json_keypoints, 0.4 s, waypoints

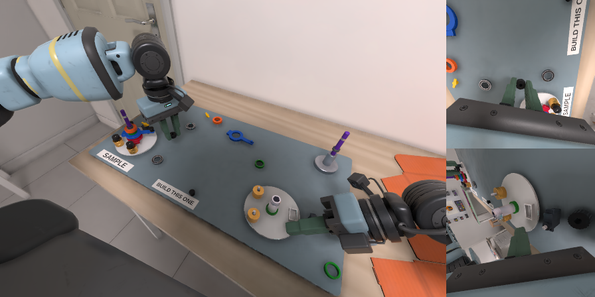R 386 -51 46, -19 75 -63, 16 -61 -77, 0. L 517 308 68, 1 0 -100, -88 47 -1, 19. Base. Head 22 47. Camera 216 30 414, 63 26 -73, 38 -93 0
{"right": {"points": [409.6, -140.5, 121.8, 384.8, -44.5, 53.5, 388.1, -56.7, 38.1]}, "left": {"points": [515.7, 307.6, 187.7, 499.6, 316.9, 67.5, 533.7, 298.7, 67.8]}, "base": [0.0, 0.0, 0.000], "head": [0.386, 0.821]}

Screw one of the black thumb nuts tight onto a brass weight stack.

{"right": {"points": [409.8, -140.7, 120.8, 384.9, -44.5, 52.8, 388.2, -57.0, 36.9]}, "left": {"points": [480.9, 164.3, 211.7, 469.0, 172.0, 91.7, 493.5, 157.6, 91.7]}, "base": [-0.1, 0.1, 0.000], "head": [0.383, 0.821]}
